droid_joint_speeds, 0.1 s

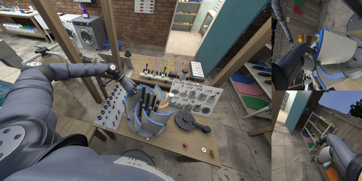R joints 81 74 -112 67 1 -21 115, 614 -681 1093, 45 -21 -87, 70 -52 49, 34, tips 15 22 125, 23 72 126, 6 72 125, -10 40 66, -21 39 59. L joints 80 55 -101 96 131 -50 -119, 502 165 1066, 37 -31 -87, 59 81 -4, 5, tips 15 -36 123, 24 -55 126, 6 -56 125, -10 -43 56, -22 -42 51. Torso joints 878. Base. Head 18 51. Camera 123 23 1584, 60 19 -78, 31 -95 0

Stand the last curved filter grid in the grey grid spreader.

[0.00, 0.01, 0.00, 0.01, -0.01, 0.00, 0.01, 0.64, 0.000, 0.000, 0.000, 0.000, 0.000, 0.000, 0.000, 0.000, 0.000, 0.000, 0.000, 0.000, 0.000, 0.000, 0.000, -0.40, -0.13, 0.07, -0.25, -0.03, 0.13, -0.30, 1.00, 0.000, 0.000, 0.000, 0.000, 0.000, 0.000, 0.000, 0.000, 0.000, 0.000, 0.000, 0.000, 0.000, 0.000, 0.000, 0.001, 0.000, 0.000, 0.00, 0.00, 0.00]
